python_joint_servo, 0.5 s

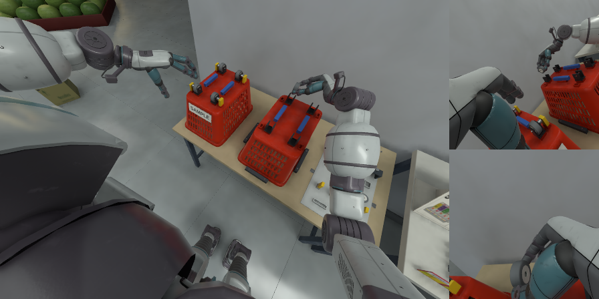R joints 39 13 -18 96 40 -59 50, 797 1 337, 12 81 -58, 99 -15 -1, 26, tips 21 26 153, 23 88 155, 8 56 78. L joints 84 105 -89 123 141 -25 -63, 481 430 417, 31 -29 -91, -68 60 -42, 119, tips 21 14 152, 30 -130 154, 6 -130 154. Torso joints 553. Base. Camera 107 31 809, 43 23 -87, 47 -88 0
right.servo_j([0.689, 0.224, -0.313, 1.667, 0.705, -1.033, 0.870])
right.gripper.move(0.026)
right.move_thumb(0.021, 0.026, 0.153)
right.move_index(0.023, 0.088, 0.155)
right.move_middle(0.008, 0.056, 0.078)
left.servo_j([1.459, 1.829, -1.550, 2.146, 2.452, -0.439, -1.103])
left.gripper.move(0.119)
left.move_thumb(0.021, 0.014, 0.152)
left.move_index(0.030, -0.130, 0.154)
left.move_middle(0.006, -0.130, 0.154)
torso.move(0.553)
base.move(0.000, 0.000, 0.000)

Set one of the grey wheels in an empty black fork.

right.servo_j([0.677, 0.226, -0.319, 1.657, 0.704, -1.004, 0.861])
right.gripper.move(0.011)
right.move_thumb(0.022, 0.035, 0.152)
right.move_index(0.023, 0.080, 0.154)
left.servo_j([1.461, 1.830, -1.549, 2.147, 2.454, -0.439, -1.104])
